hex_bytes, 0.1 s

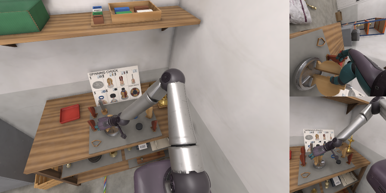R -270 775 422, -26 77 58, -91 1 -43, 65, tips 15 7 124, 24 87 126, 7 87 125, -10 40 63, -22 39 56. Camera 912, 0 75 66, 100 0 0

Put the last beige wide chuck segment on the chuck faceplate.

7D47E277280080080052D80080080080080080080080080080080080080E7F9807
